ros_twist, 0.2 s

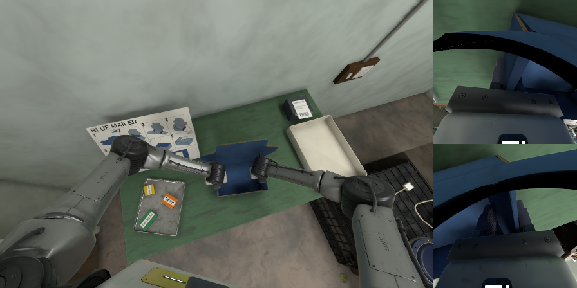R 427 -163 33, 7 -19 -98, 34 -92 20, 40. L 348 46 26, 0 0 -100, 36 -93 0, 9. Base. Head 13 69. Camera 215 12 883, 35 8 -93, 23 -97 0

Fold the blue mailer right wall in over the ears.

right_twist: {linear: {x: 0.007, y: -0.016, z: -0.003}, angular: {x: -0.18, y: -0.04, z: 0.01}}
right_gripper: {position: 0.032}
left_twist: {linear: {x: 0.000, y: 0.000, z: 0.000}, angular: {x: 0.00, y: 0.00, z: 0.00}}
left_gripper: {position: 0.007}
cmd_vel: {linear: {x: 0.000, y: 0.000}, angular: {z: 0.00}}
head: {pan: 0.00, tilt: 0.00}
